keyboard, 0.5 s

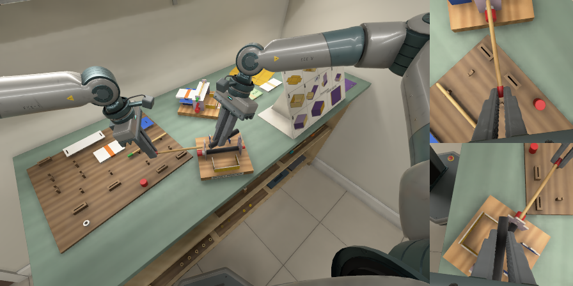R 15 470 417, -30 93 -22, -60 0 80, 17. L -204 500 389, 20 98 3, 17 0 -98, 9. Base. Camera 576, 0 76 65, 100 0 0

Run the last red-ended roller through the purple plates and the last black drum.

R> x8 L> f5 w1 x9
